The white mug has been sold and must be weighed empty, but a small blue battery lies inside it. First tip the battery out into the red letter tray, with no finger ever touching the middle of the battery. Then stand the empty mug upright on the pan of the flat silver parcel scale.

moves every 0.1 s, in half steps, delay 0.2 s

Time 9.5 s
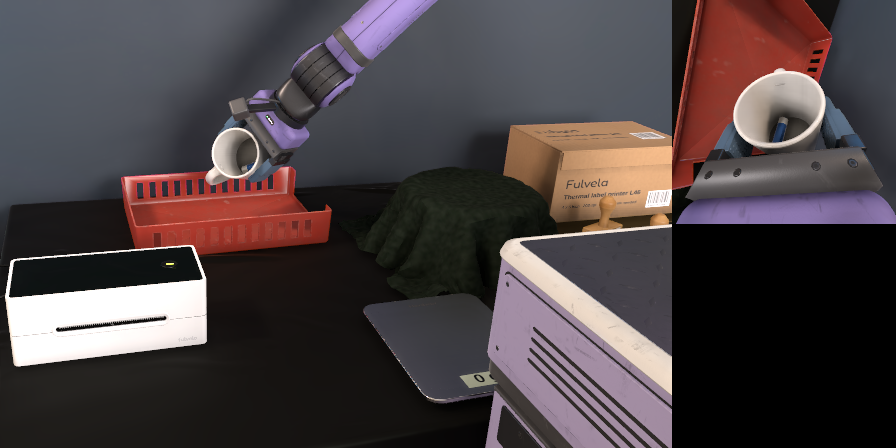C522 R464591540436574523440434545077e573484514

R490518529530508497500e489544506
R489518528534510495500
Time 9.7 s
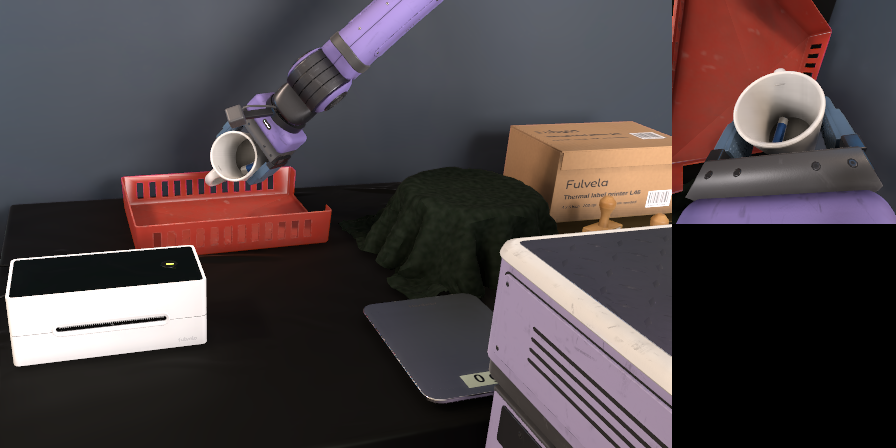C522 R464593543437572529440431542077e573488516

R487516523538508493500
R488512519538506491500
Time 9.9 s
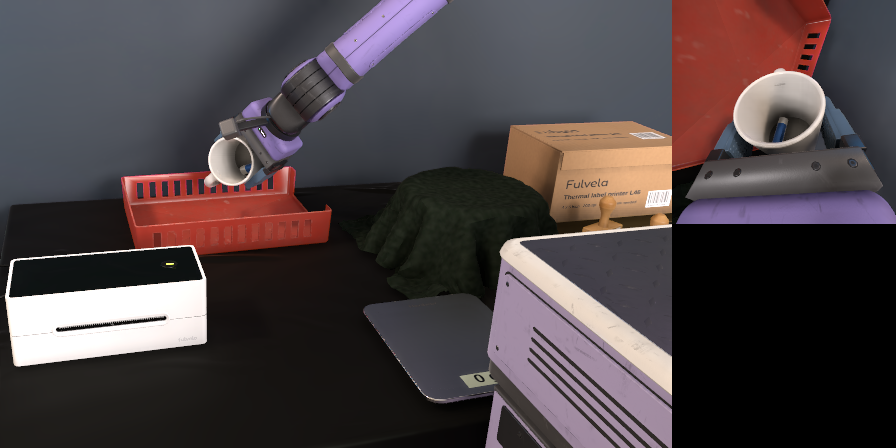C522 R462596547440570539440428536077e572492516

R488510513536504486500
R488506508536502484500
